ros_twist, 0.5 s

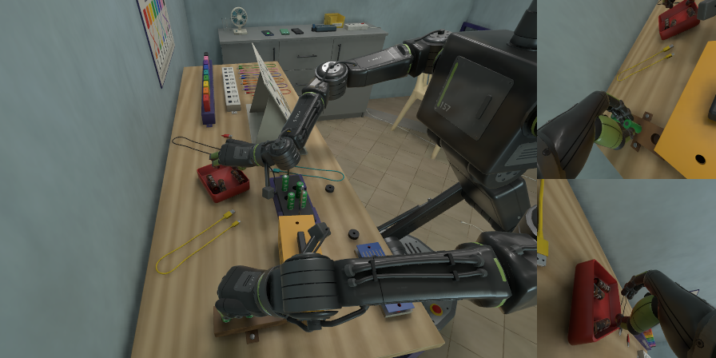R 687 -131 64, 24 -64 -73, 93 -7 36, 36, tips 15 21 124, 24 72 125, 7 72 125, -10 41 64, -22 40 57. L 671 290 68, 0 0 -100, -79 61 0, 9, tips 15 -36 123, 24 -60 125, 5 -59 125, -10 -40 61, -21 -39 55. Base. Camera 671 503 566, -13 -73 -67, -98 18 0

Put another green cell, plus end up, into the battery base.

right_twist: {linear: {x: 0.000, y: -0.001, z: 0.016}, angular: {x: 0.00, y: 0.00, z: 0.00}}
right_gripper: {position: 0.036}
right_thumb: {thumb_x: 0.000, thumb_y: 0.000, thumb_z: 0.000}
right_index: {index_x: 0.000, index_y: 0.000, index_z: 0.000}
right_middle: {middle_x: 0.000, middle_y: 0.000, middle_z: 0.000}
right_ring: {ring_x: 0.000, ring_y: -0.003, ring_z: 0.003}
right_little: {little_x: 0.001, little_y: -0.001, little_z: 0.002}
left_twist: {linear: {x: 0.000, y: 0.000, z: 0.000}, angular: {x: 0.00, y: 0.00, z: 0.00}}
left_gripper: {position: 0.000}
left_thumb: {thumb_x: -0.002, thumb_y: 0.010, thumb_z: 0.005}
left_index: {index_x: 0.001, index_y: -0.002, index_z: 0.001}
left_middle: {middle_x: 0.001, middle_y: -0.005, middle_z: 0.003}
left_ring: {ring_x: 0.000, ring_y: -0.001, ring_z: -0.007}
left_little: {little_x: -0.002, little_y: -0.002, little_z: -0.006}
cmd_vel: {linear: {x: 0.000, y: 0.000}, angular: {z: 0.000}}
